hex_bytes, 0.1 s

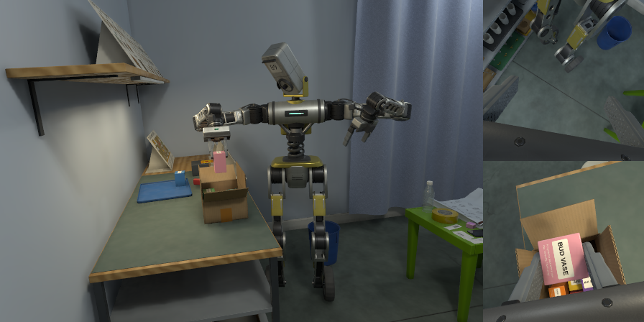R -109 279 1289, 8 85 -53, -99 0 -16, 47. L 497 281 1425, -25 87 44, 87 0 50, 110. Base. Camera 556, -1 23 97, 100 6 0

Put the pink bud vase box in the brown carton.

78480D9078008008009D4800800800800800800000800800800
